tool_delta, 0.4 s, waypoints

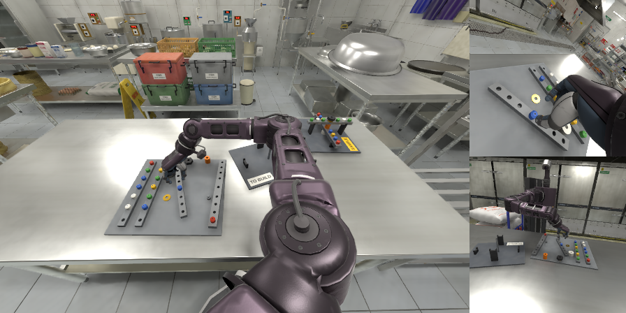R -208 451 347, -2 99 -11, -91 -6 -41, 19, tips 12 17 104, 13 62 105, 5 37 62, -8 34 56, -17 33 50. Base. Head -52 44. Camera 531, 0 70 72, 100 0 0

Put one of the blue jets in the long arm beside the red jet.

R501500498502492492500t500499500i499500500m500500500l500500500 B500500500
